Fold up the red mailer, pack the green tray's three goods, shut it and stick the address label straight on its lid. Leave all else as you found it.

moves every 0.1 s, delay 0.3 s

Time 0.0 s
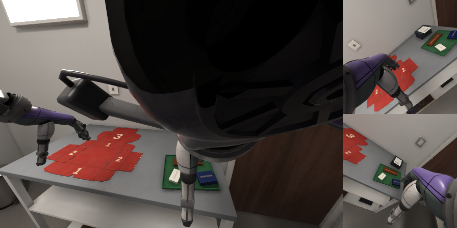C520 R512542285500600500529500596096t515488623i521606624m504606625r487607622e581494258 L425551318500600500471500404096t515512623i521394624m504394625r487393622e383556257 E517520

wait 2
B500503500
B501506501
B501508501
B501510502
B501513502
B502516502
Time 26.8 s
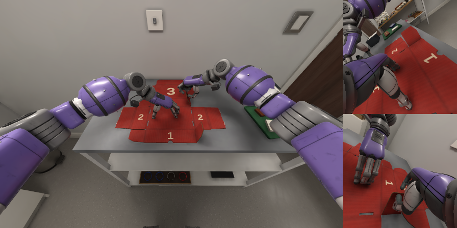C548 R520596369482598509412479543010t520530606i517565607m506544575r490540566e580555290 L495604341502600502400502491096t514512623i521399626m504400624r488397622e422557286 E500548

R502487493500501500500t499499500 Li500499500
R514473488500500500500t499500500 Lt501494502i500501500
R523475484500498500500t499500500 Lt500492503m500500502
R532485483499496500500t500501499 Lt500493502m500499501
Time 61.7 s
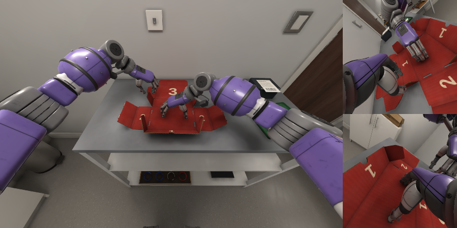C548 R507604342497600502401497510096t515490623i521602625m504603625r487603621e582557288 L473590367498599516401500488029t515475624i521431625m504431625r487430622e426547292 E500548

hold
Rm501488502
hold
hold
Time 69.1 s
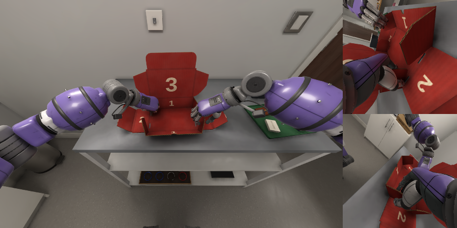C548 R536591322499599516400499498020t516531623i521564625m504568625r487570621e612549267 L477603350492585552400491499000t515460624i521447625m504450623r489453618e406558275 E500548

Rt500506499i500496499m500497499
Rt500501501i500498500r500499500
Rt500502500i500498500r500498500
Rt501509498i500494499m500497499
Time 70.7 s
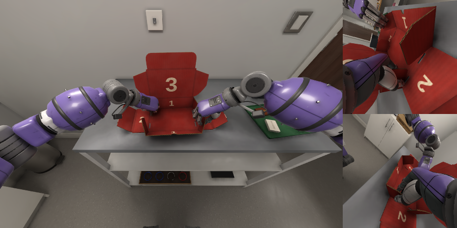C548 R536591322499599516400499498003t515537625i521555626m504556626r487557621e612549267 L477603350492585552400491499000t515460624i521447625m504450623r489453618e406558275 E500548

Rt502520491i499487493m500497497
Rt503527488i499486493m501494497
Rt502524489i499484492
Rt502523490i499482492m500494498r501496498
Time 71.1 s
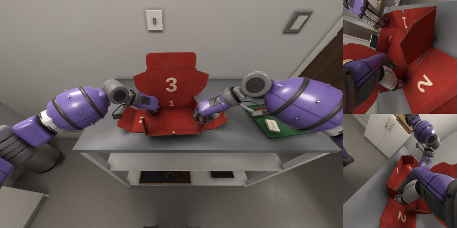C548 R536591322499599516400499498000t516539624i521554627m504552624r487550622e612549267 L477603350492585552400491499000t515460624i521447625m504450623r489453618e406558275 E500548

hold
Rt500523490m500495498
R501502502500499499500t497524489r500499500
hold
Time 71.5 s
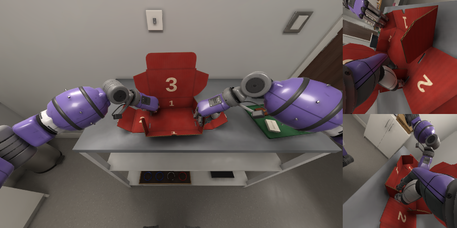C548 R536591322499599516400499498000t519540624i528553626m504550623r488548621e612549267 L477603350492585552400491499000t515460624i521447625m504450623r489453618e406558275 E500548

Rt497525489i491482491
R498504507497500500500
R493506515494500500500
R491510521491499499500i500484493r501497499
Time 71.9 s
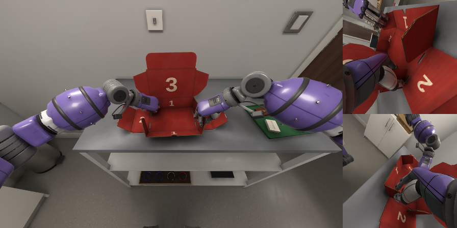C548 R536591322499599517400499498000t519540624i528553626m504550623r488548621e612549267 L477603350492585552400491499000t515460624i521447625m504450623r489453618e406558275 E500548

R493514523488499499500
R496519523488500499500i501487494r501494497e477503522
R498522521488500499500
R499520515490500500500
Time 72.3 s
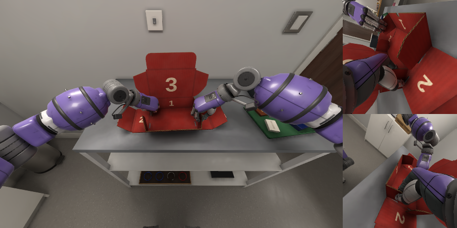C548 R533593329499600505400499497000t515540624i521552625m504552624r488551623e604551275 L477603350492585552400491499000t515460624i521447625m504450623r489453618e406558275 E500548

R499514508
hold
hold
R499507502 L496519501498499494500e496505493
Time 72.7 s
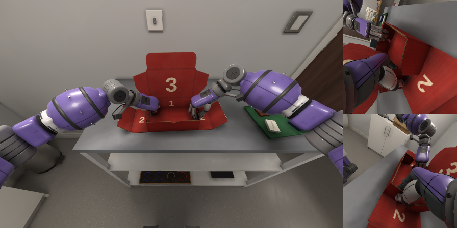C548 R533597334499600492400499497000t515539624i521551624m504552624r487550622e597552281 L477603350492585552400491499000t515460624i521447625m504450623r489453618e406558275 E500548

R499504501t503525489i499488495r502493496 L495518498498497487500e490508485
R499503501 L495517496498497484500e489510481
R500501500 L496516494499497484500
L496515493500497483500r500501500
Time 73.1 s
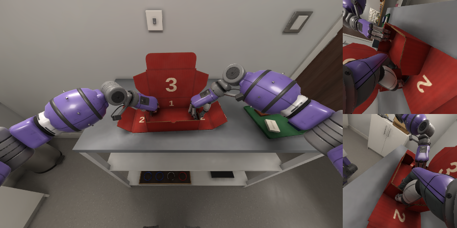C548 R533597333499600492400499497000t515539624i521551625m504552624r487550622e597552281 L477603349499585553400501497000t514459623i521447625m503449623r488451619e404559272 E500548

R499502500 L496513492501496483500
L497513492505496488500
L499512492510495494500
L500512493512495501500
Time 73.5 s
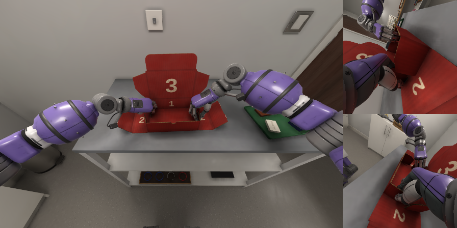C548 R533597333499600492400499497000t516539624i522552625m504552624r488550622e598551280 L476603348517580557404526493000t511458623i521447625m503446625r487444622e399563263 E500548

L502511494512496507500
Rm500494497r501494497 L503511495509498513500
L503511496506498516500
L502511497505498518500
